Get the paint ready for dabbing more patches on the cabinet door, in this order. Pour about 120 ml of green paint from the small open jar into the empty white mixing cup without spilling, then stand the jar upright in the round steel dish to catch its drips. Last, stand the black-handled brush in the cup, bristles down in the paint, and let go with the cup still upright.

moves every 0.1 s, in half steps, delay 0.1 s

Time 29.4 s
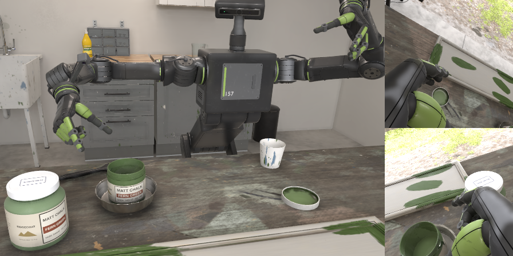C520 R448577428573564478471500404073t515487623i516606623m506544576r490540569l478539563e421555538 L601518473421548463444464574096t515512623i521394624m504394625r487393622l472396602e668540540

Rt500505501i500492502
R500500504499498503500t500512501i499481497r500500499
R500502509499496507500t500512501
R498506514499492513500t500512499i500486490
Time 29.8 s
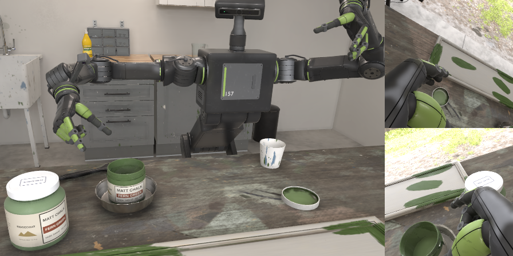C520 R447577428573565478472499404062t515493624i515597625m506543574r490540566l479539560e421555538 L601518473421548463444464574096t515512623i521394624m504394625r487393622l472396602e668540540

R496510520497488519500t500511493i501488485
R493516523495484524500t500513486i501489488
R493518527497480528500t500511484i501491493
R493518527496480530500t501511488i501498498
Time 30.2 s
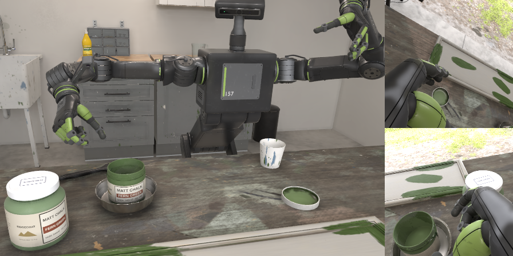C520 R446580431565574483480494402035t516509618i516577609m506543574r490540566l479539560e420554539 L601518473421548463444464574096t515512623i521394624m504394625r487393622l472396602e668540540

R493520527496480530500t499500499i500497499
R493522529496480530500t500504501i501493498m500500498r500500498l500500498
R492520530496478530500t500502498i500498500m501500500r500500501l500501500
R493518527496478530500t501505497i501496499m500500499r500500499l500500499
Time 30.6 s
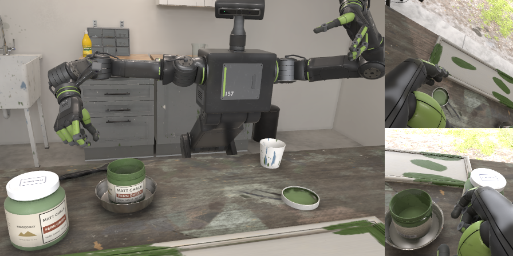C520 R443585438549586489497489401026t515516610i517572607m506543574r490540566l479539559e420552542 L601518473421548463444464574096t515512623i521394624m504394625r487393622l472396602e668540540

R493520527496480530500t500498498i499503501m500500501r500500501l500500501e496498515
R493522529496480530500t500501499i500500501
R493520529495480528500t501502500i500503501
R493522529498480529500i500501500
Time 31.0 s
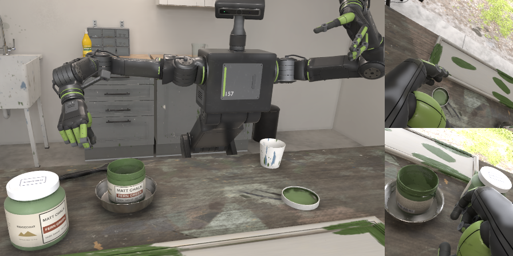C520 R441591443530595493515488402023t516519607i517571607m506543574r490540566l479539559e419551546 L601518473421548463444464574096t515512623i521394624m504394625r487393622l472396602e668540540

R493522529498480529500
R493522529496480530500
R493520529495480528500
R493520529495480528500
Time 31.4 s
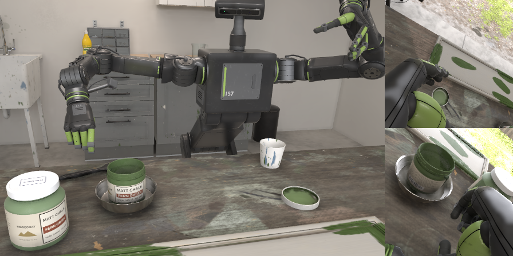C520 R438596450509599493532491406021t517522607i517572607m506543574r490540566l479539560e419548550 L601518473421548463444464574096t515512623i521394624m504394625r487393622l472396602e668540540

R493522529496480530500
R494520527497482528500
R495518524497484523500
R497512517498488516500
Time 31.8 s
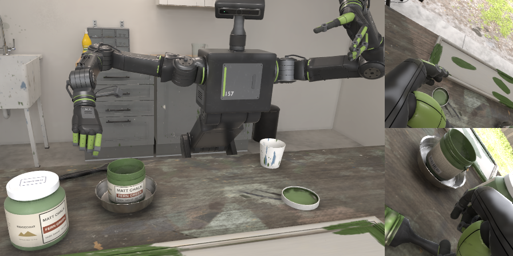C520 R436601455489599490547496412021t517522607i517572607m506543574r490540566l479539560e419545554 L601518473421548463444464574096t515512623i521394624m504394625r487393622l472396602e668540540

R500506511500492509500
R501502506500496504500
hold
hold
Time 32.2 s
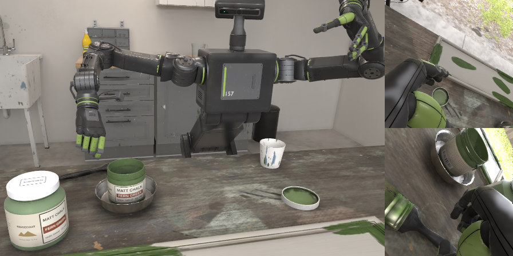C520 R435603458481598488553500415021t517522607i517572607m506543574r490540566l479539560e419544556 L601518473421548463444464574096t515512623i521394624m504394625r487393622l472396602e668540540

hold
hold
hold
R500498500
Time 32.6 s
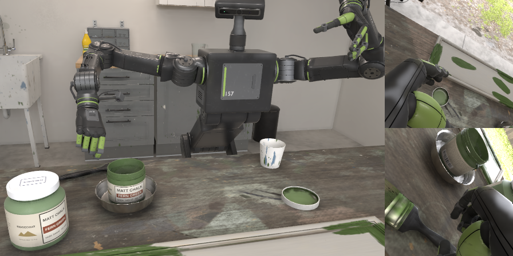C520 R435603458481597488553500415021t517522607i517572607m506543574r490540566l479539560e419544556 L601518473421548463444464574096t515512623i521394624m504394625r487393622l472396602e668540540

hold
R502498499
hold
hold
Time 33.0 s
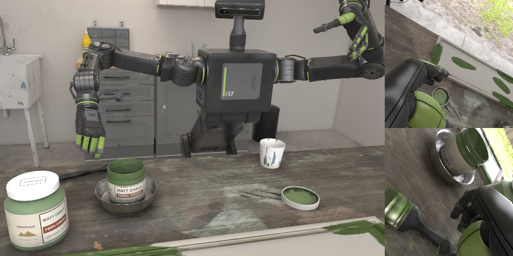C520 R434604458481598488553500415021t517522607i517572607m506543574r490540566l479539560e419544556 L601518473421548463444464574096t515512623i521394624m504394625r487393622l472396602e668540540

R501510502
R500524500500502500500
R499540498
R499548498
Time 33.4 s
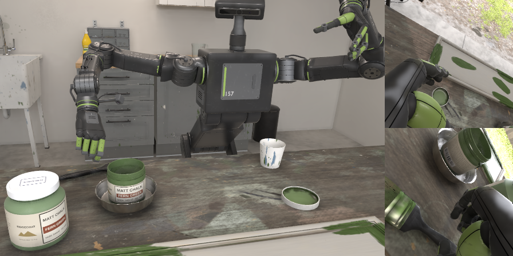C520 R434606458481598488553500415021t517522607i517572607m506543574r490540566l479539560e419544556 L601518473421548463443464574096t515512623i521394624m504394625r487393622l472396602e668540540

R500546500
R501534502
R501520502
R501510502
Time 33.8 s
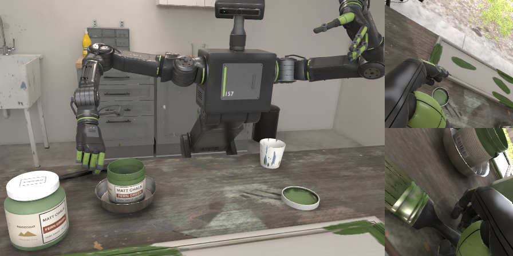C520 R434616457481598489552500415021t517522607i517572607m506543574r490540566l479539560e419545553 L601518473421548463443464574096t515512623i521394624m504394625r487393622l472396602e668540540

hold
hold
Rt500504500i500496501
hold
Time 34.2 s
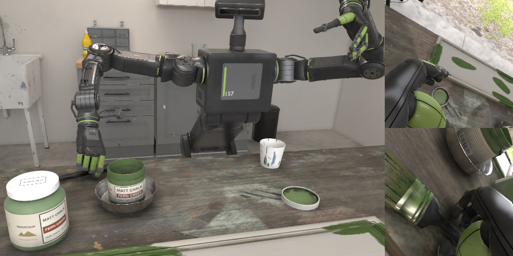C520 R434618457481598488552500415020t517522607i517572607m506543574r490540566l479539560e419546553 L601518473421548463444464574096t515512623i521394624m504394625r487393622l472396602e668540540

Ri500495500
Rt500503499i500495500
Ri500495500
Ri500495500
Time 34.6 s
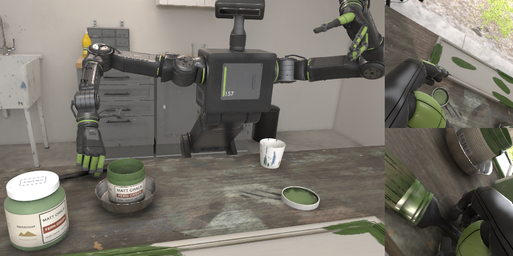C520 R434618457481598488552500415014t517526607i517567608m506543574r490540566l479539560e419546553 L601518473421548463443464574096t515512623i521394624m504394625r487393622l472396602e668540540

Rt501502500i501495500
Rt501503500i501495500
Rt500504500i500495500
Rt500504500i500495500
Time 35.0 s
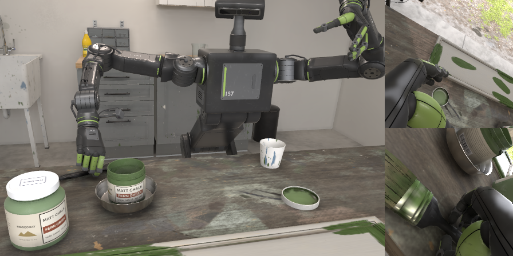C520 R434618457481598488552500415008t518529606i518561608m506543574r490540566l479539560e419546553 L601518473421548463444464574096t515512623i521394624m504394625r487393622l472396602e668540540

Rt500504500i501495500
Rt500499500i500499500
Rt500501498i500498498m500500499r500500499l500500499
Rt501504497i501496497m500500497r500500497l501500497
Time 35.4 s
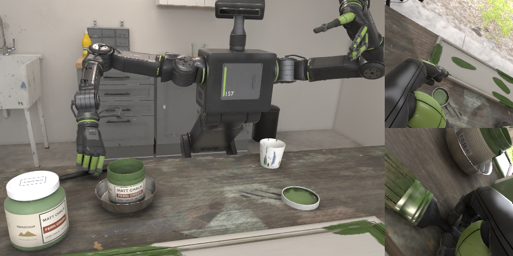C520 R434617457481598488552500415004t518531607i519558608m506543574r490540566l479539560e419545553 L601518473421548463444464574096t515512623i521394624m504394625r487393622l472396602e668540540

Rt501506497i501495497
Rt500504499i500496499m500500497r500500497
Rt499500500i500497499m500500497r500500497l500500498
Rm500500497l500500498
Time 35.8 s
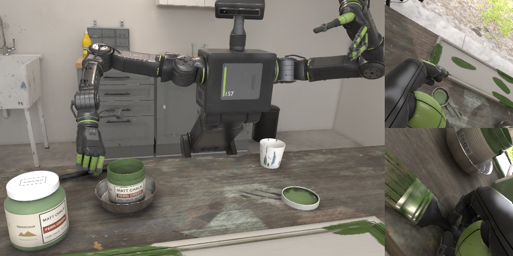C520 R434618457481598488552500415002t518533605i518558607m506543571r490540563l479539557e419546553 L601518473421548463444464574096t515512623i521394624m504394625r487393622l472396602e668540540

Rm500500497r500501498l500501498
Rm500501498
R502494499
R501488497
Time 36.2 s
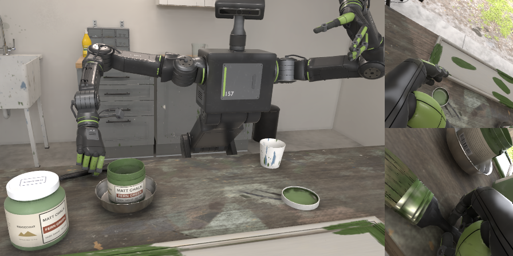C520 R434618457481598488552500415003t518532606i518558608m506544567r490540560l479540555e419545553 L601518473421548463443464574096t515512623i521394624m504394625r487393622l472396602e668540540

R499478494499498503500
R500470491497496503500
R499462487496496506500
R498456486495494509500
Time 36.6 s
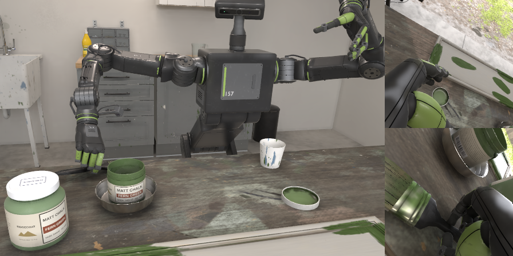C520 R434614456480597487553500415004t517532606i518558608m506544567r490541560l479540554e419546553 L601518473421548463444464574096t515512623i521394624m504394625r487393622l472396602e668540540

R498452486490492513500
R497452484486492517500
R499452483484490523500
R499452483481490526500
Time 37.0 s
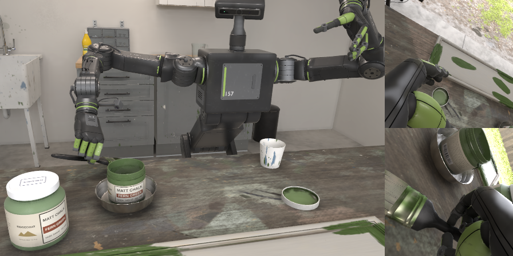C520 R432604452472594480558500418004t517532606i518558608m506544567r490541560l479540554e419545553 L601518473421548463444464574096t515512623i521394624m504394625r487393622l472396602e668540540

R498454486477490528500
R498458486477490528500
R500462485477490528500e500500509
R498464486477488526500e500502509
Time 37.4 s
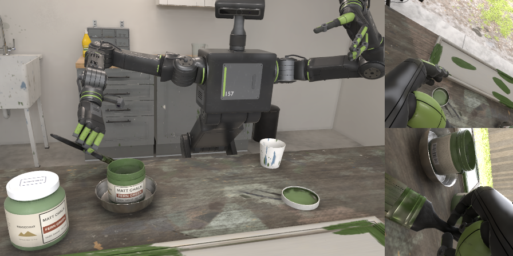C520 R431595448456582464564500423004t517532606i518558608m506544567r490541560l479540554e419543555 L601518473421548463444464574096t515512623i521394624m504394625r487393622l472396602e668540540

R498466486476488524500
R498468486478488523500
R500470485478488523500
R500468485476488524500
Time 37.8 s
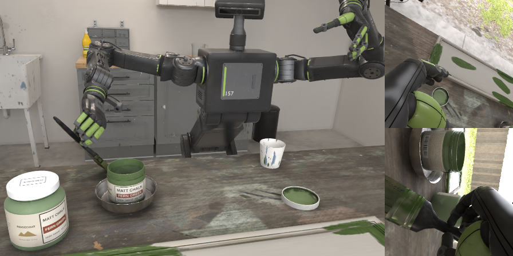C520 R430587444446565447570500429004t517532606i518558608m506544567r490541560l479540554e419543558 L600518473421548463444464574096t515512623i521394624m504394625r487393622l472396602e668540540

R501464488475488522500
R504460489478488519500
R511454495482488514500
R524448500487484510500t501502499r500501499
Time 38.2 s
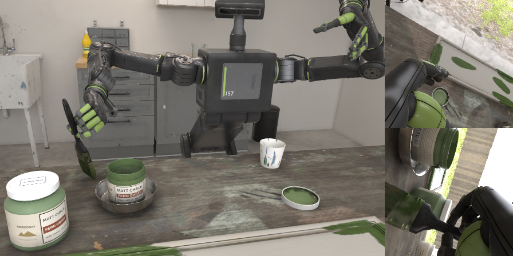C520 R430579440443545432576500436004t517532606i518558608m506544567r490541560l479540554e419544560 L601518473421548463444464574096t515512623i521394624m504394625r487393622l472396602e668540540

R546450510492478506500m500500499l500501499
R565460519497474503500t501503499i501496498m500500498r499501498l500501498
R579472526499470503500i501495498m500500497r499501498
R587482529500468500500t500504498r500501498l500501498
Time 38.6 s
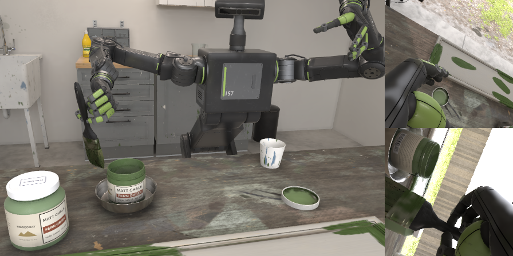C520 R439569441452538421585500448003t518533606i518558608m506544566r490542559l479541554e420539563 L601518473421548463444464574096t515512623i521394624m504394625r487393622l472396602e668540540

R589486528499466498500i501494497m500501498r500501498
R591488527500466500500r500501498
R594488528500464500500t499506498i501492497l500500499
R594488528502464499500e550404480
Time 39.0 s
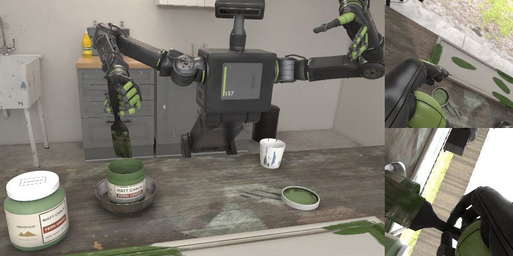C520 R458566447472537411595500470003t519533606i519558608m506545563r490543557l478542552e424525564 L601518473421548463443464574096t515512623i521394624m504394625r487393622l472396602e668540540

R594490528502464499500e546424475
R594490528500464500500e537446475
R591488527499464498500
R588488526499464498500
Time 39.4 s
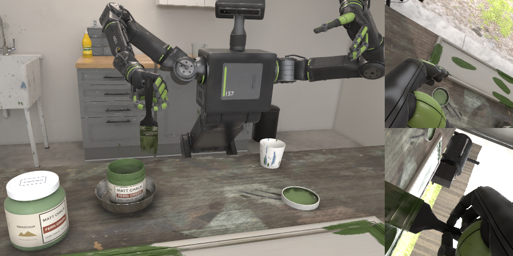C520 R480564452496537407600501496003t517533607i518557608m506545563r490543556l478542551e433509559 L601518473421548463443464574096t515512623i521394624m504394625r487393622l472396602e668540540

R588488526500466500500
R590488525500466500500
R590488525500464500500e526476460
R590488525500464500500e525480458
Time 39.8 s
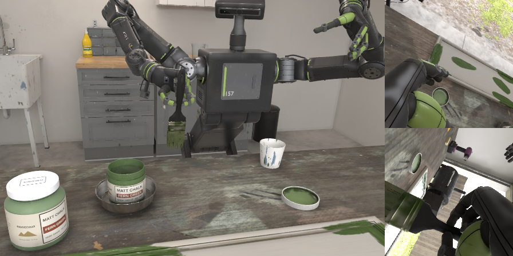C520 R500562458520537409598500522003t517533607i518557608m506545563r490543556l478542551e437504553 L601518473421548463443464574096t515512623i521394624m504394625r487393622l472396602e668540540

R592488525502464499500e511498456
R590488525500464500500
R588488524500466500500t501506496
R590488525500466500500e520500441
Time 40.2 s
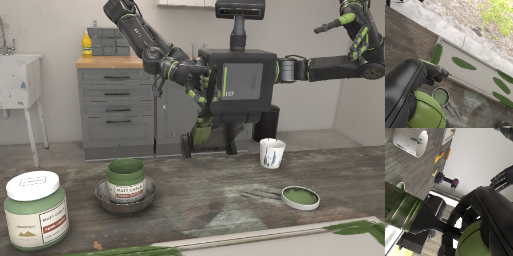C520 R521559463543538418588500547003t517533607i518557608m506545563r490543556l478542551e441502543 L601518473421548463443464574096t515512623i521394624m504394625r487393622l472396602e668540540

R592486525499464498500e522504437
R591486523499464498500e527508433
R589488524500464500500e531510431
R590488525500464500500e534514428
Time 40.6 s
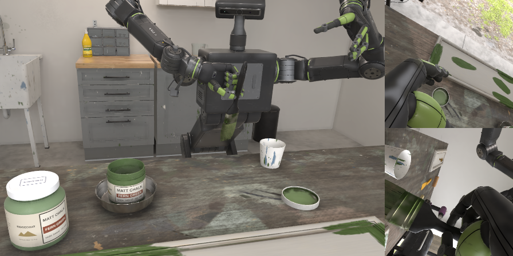C520 R541557469563538432573500568003t518533606i518557608m506545563r490543556l478542551e447502530 L601518473421548463443464574096t515512623i521394624m504394625r487393622l472396602e668540540

R592488525499466498500e537520426
R592488525501466497500e545524425
R589488524501464497500e552526426
R587490523499466498500e558528428
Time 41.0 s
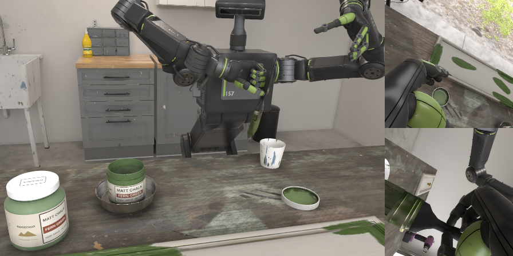C520 R562555474578538451553500585003t518533606i518557608m506545563r490543556l478542551e455506514 L601518473421548463443464574096t515512623i521394624m504394625r487393622l472396602e668540540

R577498520499470498500e553532437
R565504517499476498500e548534446
R542508512500484500500e536526462
R522506510500490500500e521512479
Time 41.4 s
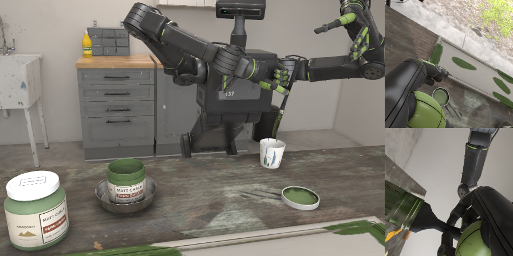C520 R579555479587538469533500594003t518533606i518557608m506545563r490543556l478542551e467512501 L601518473421548463443464574096t515512623i521394624m504394625r487393622l472396602e668540540

R508502507
R501500502
hold
hold
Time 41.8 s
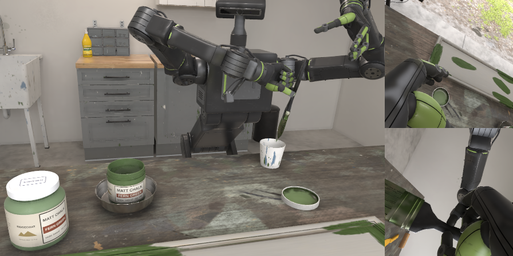C520 R583556480589538473529500596003t518533606i518557609m506545563r490543556l478542551e470514498 L601518473420548463444464574096t515512623i521394624m504394625r487393622l472396602e668540540

hold
hold
R496498502
R495498502
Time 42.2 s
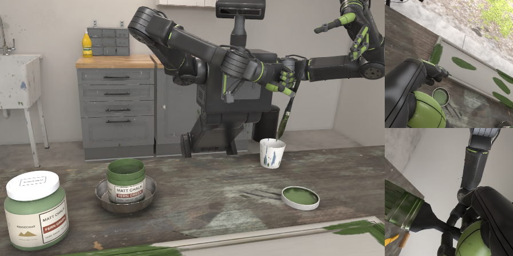C520 R583556480589538473529500596003t518533606i518557608m506545563r490543556l478542551e470514498 L601518473420548463444464574096t515512623i521394624m504394625r487393622l472396602e668540540

hold
hold
hold
R494506505
